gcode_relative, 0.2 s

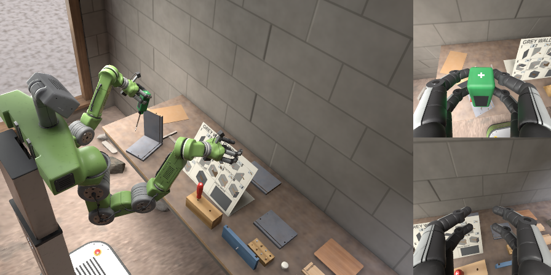R 597 -408 1301, 89 -16 -42, -18 -98 0, 37, tips 19 -26 146, 18 27 147, -18 26 147, -18 -26 147. L 591 231 1182, 70 -12 -71, -17 -99 0, 35, tips 19 24 146, 18 -27 146, -18 -27 146, -18 24 145. Base. Camera -251 -1087 2340, 52 52 -67, 76 -65 8

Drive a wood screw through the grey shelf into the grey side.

T1 G91 G1 X0.0 Y0.0 Z0.0 A0.0 B0.0 C0.0 S37.3
T2 G91 G1 X0.0 Y0.0 Z0.0 A0.0 B0.0 C0.0 S20.0
M100 (base) 4.4 60.1 0.0
